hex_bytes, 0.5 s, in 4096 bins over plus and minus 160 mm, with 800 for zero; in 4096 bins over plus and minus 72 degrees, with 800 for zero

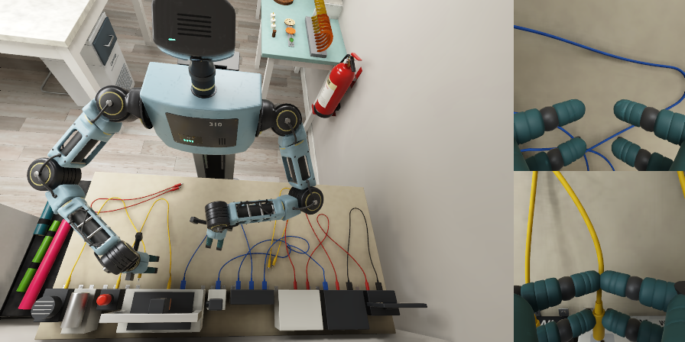R -286 941 81, 0 100 -1, 100 0 0, 0, tips 19 -5 108, 19 7 108, -19 10 108, -19 -11 108. L -28 883 192, 0 100 0, 18 0 98, 21, tips 19 18 109, 19 -19 109, -19 -19 109, -19 18 109. Base. Camera 984, 11 88 46, 99 -13 0

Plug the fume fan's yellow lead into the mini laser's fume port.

7B97FD875800800800FFF8008008008008008008008008008008008009899D480B8038044A5D05800800800800800800800800800800800800800800800
